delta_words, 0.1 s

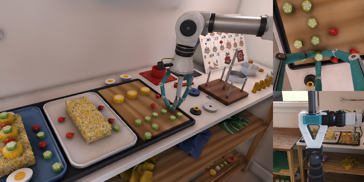R 171 425 626, 0 100 -1, 8 1 100, 17, tips 0 -14 199, 13 8 199, -14 8 199. Camera 458, 4 51 86, 100 -9 0

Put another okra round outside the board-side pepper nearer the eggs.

R left 29 up 25 ccw 2 close 14t500502499i498498499m502498499
